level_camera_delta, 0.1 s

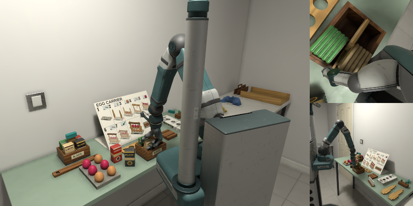R -30 614 969, -50 80 -33, 66 60 44, 5, tips 73 22 111, 21 43 118, 5 40 64. Base. Camera 692, 0 34 94, 100 0 0

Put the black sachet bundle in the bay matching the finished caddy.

R499502500500500500499t500500500m500500499 B500500500
